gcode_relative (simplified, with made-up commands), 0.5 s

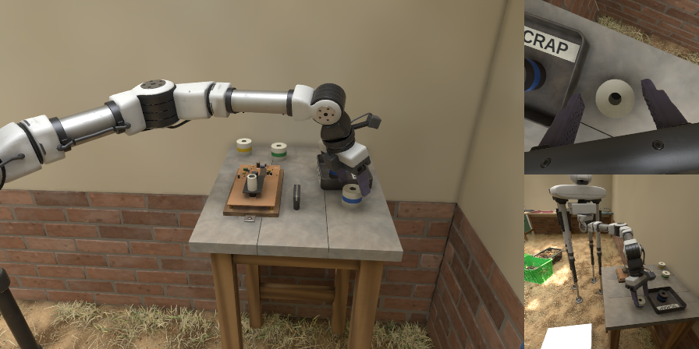R 981 16 55, 38 9 -92, 25 -97 1, 68. Camera 590 -670 496, 21 85 -47, 97 -26 -3

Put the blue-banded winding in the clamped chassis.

G91 G1 X1.0 Y-2.2 Z-26.7 A0.0 B0.0 C0.0 S58.6
